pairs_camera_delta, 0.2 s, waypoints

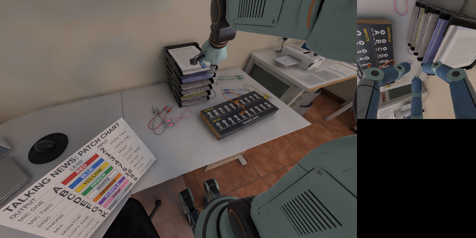R 133 -229 529, 4 13 99, -2 -99 14, 23, tips 0 -20 147, 16 10 147, -17 10 147. Base. Camera 1393, 0 -62 -79

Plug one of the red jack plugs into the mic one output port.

position x=-62 y=-10 z=+29 rotation rx=+6.9 ry=-4.1 rz=-7.7 grip=+1 thumb thumb_x=+0 thumb_y=+0 thumb_z=-1 index index_x=+0 index_y=+0 index_z=+0 middle middle_x=+0 middle_y=+0 middle_z=+0 | base forward=+0 left=+0 turn_left=+0.0
